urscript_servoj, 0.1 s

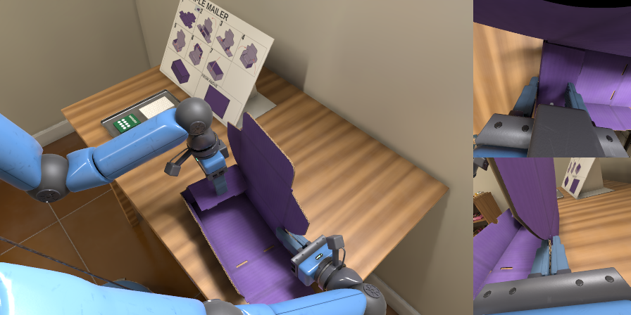R joints 22 25 43 72 -103 66, 525 -171 54, 4 98 -20, 100 -5 -2, 6. L joints -23 11 101 3 -104 13, 485 29 78, 11 -10 -99, -19 -98 8, 49. Torso joints 657. Base. Camera 203 -388 774, 41 49 -77, 77 -64 0
servoj([0.3781, 0.4390, 0.7591, 1.2524, -1.7977, 1.1471]) # right
rq_move(238) # right
servoj([-0.4030, 0.1991, 1.7562, 0.0571, -1.8164, 0.2343]) # left
rq_move(123) # left
set_torso([0.657])
set_base([0.000, 0.000, 0.0000])

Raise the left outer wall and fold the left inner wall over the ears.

servoj([0.3746, 0.4344, 0.7761, 1.2448, -1.7932, 1.1517]) # right
rq_move(255) # right
servoj([-0.4262, 0.1913, 1.7434, 0.0094, -1.7885, 0.2424]) # left
rq_move(128) # left
set_base([0.001, 0.000, 0.0002])
